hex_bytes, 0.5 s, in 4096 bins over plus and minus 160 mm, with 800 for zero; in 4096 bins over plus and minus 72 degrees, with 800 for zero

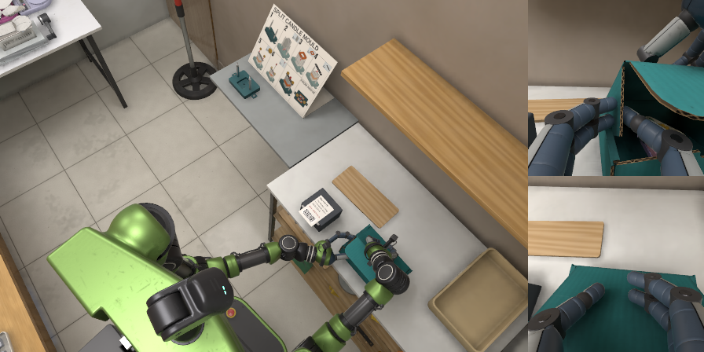R 425 1333 390, 42 79 45, 74 -1 -67, 26, tips 0 -22 145, 12 21 147, -12 21 146. L 327 1367 420, 91 0 42, 42 0 -91, 2, tips 0 11 145, 12 -7 144, -12 -8 145. Base. Camera 2271, 1 90 44, 100 -1 0

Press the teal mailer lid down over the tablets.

800800800800800800CB7800800800800800800800800800800800800800800800CD780088581180076A82080077280E800800800
